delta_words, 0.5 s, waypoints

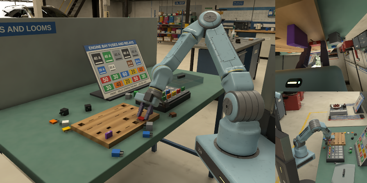R 35 393 823, -36 82 -44, 78 1 -63, 28. Base. Camera 429, 0 33 95, 100 0 0

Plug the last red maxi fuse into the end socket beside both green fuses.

R right 4 up 35 away 11 tipaway 4 cw 6 tipright 4 close 9 B500500500
